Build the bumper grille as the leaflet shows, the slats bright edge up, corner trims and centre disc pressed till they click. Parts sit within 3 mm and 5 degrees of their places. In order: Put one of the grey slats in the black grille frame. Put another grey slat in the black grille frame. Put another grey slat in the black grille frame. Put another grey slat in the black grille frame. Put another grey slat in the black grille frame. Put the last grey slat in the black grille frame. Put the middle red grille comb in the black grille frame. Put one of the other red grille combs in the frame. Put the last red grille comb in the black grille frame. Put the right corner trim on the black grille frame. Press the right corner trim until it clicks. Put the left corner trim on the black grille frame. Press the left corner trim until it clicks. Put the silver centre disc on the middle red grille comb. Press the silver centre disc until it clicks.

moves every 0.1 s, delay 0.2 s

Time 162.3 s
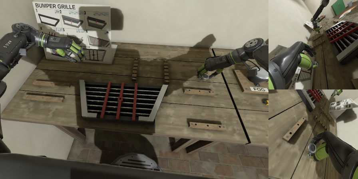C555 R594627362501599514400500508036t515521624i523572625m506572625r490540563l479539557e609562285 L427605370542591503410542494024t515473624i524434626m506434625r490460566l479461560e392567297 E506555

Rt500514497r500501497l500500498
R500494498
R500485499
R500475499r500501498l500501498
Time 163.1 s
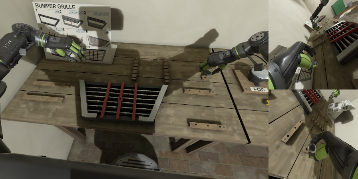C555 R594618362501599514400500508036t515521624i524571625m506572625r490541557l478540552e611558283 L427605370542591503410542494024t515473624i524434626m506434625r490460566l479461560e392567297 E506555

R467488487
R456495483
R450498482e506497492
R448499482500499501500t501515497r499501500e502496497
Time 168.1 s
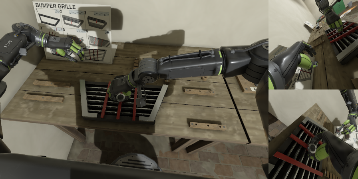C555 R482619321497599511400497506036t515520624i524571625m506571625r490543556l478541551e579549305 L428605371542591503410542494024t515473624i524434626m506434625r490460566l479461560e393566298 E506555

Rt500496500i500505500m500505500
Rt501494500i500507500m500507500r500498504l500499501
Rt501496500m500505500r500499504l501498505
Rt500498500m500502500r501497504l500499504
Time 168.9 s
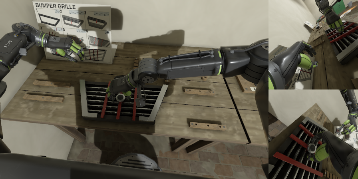C555 R482619321497599511400497506051t515514624i524579625m506579625r490540563l478540556e579549305 L428605371542591503410542494024t515473624i524434626m506434625r490460566l479461560e393566298 E506555

R501490499499500499500
R500494499498500499500r500500501l500500501
R500498500498500498500
R500499500
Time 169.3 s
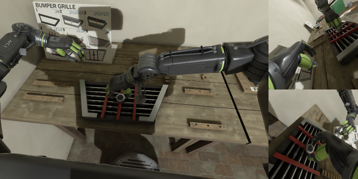C555 R482616322499599510400498506050t515514624i524579625m506579625r490540565l479539559e579547305 L428605371542591503410542494024t515473624i524434626m506434625r490460566l479461560e393566298 E506555

hold
hold
Rt500511500i500490500m500489500
Rt500512500i500488500m500488500
Rt500511500i500488500m500488500
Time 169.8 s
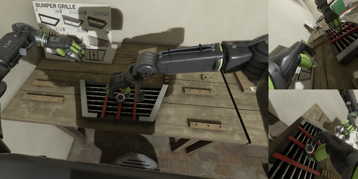C555 R482616322500600509400500506050t515514624i524579625m506579625r490540566l478539560e578547305 L428605371542591503410542494024t515473624i524434626m506434625r490460566l479461560e393566298 E506555

Rt500510500i500489500m500489500
Rt500509500i500496500m500495500
Rt500503500i500495500m500495500
Rt500503500
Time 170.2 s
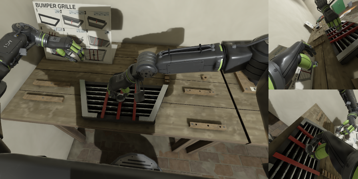C555 R482616322500600509400500506022t515528624i524565625m506565625r490540566l478539560e578547305 L428605371542591503410542494024t515473624i524434626m506434625r490460566l479461560e393566298 E506555

Rt500503499i499497500m500497499l500500499
Rt500502500i500499500m500499500l501500500
hold
hold
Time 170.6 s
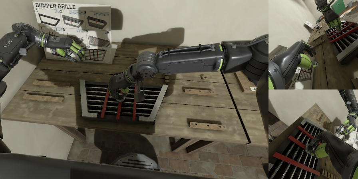C555 R482616322500600509400500506012t515533624i524560625m506560625r490540566l478539560e578547305 L428605371542591503410542494024t515473624i524434626m506434625r490460566l479461560e393566298 E506555

hold
R502502499
R502506499
R502509499
R503512499499500499500
R504515499i500501501e497505501
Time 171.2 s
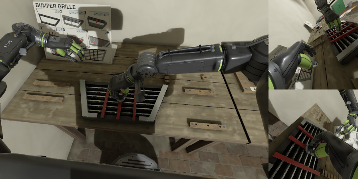C555 R482616322500600509400499506011t515533624i524559625m506559625r490540566l479539560e578548306 L428605371542591503410542494024t515473624i524434626m506434625r490460566l479461560e393567298 E506555

R505518499
R505519499i500502501
hold
Rt501502500i500503501
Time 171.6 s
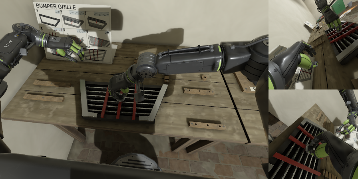C555 R481617323499600508400499506011t514533624i524558625m506559625r490540566l479539560e578547307 L428605371542591503410542494024t515473624i524434626m506434625r490460566l479461560e393567299 E506555

hold
hold
R505509500t502489500i500517501m500512500
R505499500t502486500i500520500m500513500
R503485500t502484500i500520500
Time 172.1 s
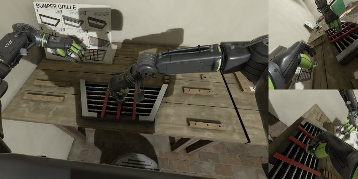C555 R482616323500600508400499506011t514534624i523559625m506560626r490540566l479539560e578547307 L428605371542591503410542494024t515473624i524434626m506434625r490460566l479461560e393567299 E506555

R501470499t500494500i500508500
R502465496t499500500i500497500
R505466495i501494500e507479496
R516470493t499502500i501495500
